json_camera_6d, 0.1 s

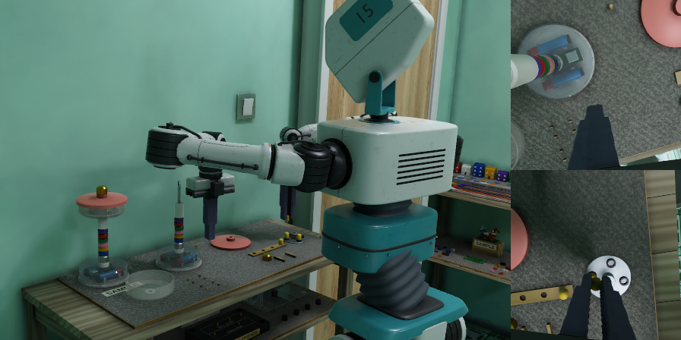R 102 148 1840, -3 98 20, 88 -7 47, 13. L -127 180 1575, -3 98 21, 81 -10 58, 0. Base. Camera 621, 3 -98 -21
{"right": {"position": [0.102, 0.148, 1.840], "rotation": [-0.478, -0.195, 0.856, 0.878, -0.069, 0.474], "gripper": 0.013}, "left": {"position": [-0.127, 0.180, 1.575], "rotation": [-0.589, -0.189, 0.785, 0.807, -0.100, 0.582], "gripper": 0.000}, "base": [0.000, 0.000, 0.000]}

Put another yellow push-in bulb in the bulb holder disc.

{"right": {"position": [0.112, 0.165, 1.866], "rotation": [-0.450, -0.206, 0.869, 0.892, -0.066, 0.446], "gripper": 0.000}, "left": {"position": [-0.127, 0.180, 1.575], "rotation": [-0.589, -0.189, 0.786, 0.807, -0.099, 0.582], "gripper": 0.000}, "base": [0.000, 0.000, 0.000]}
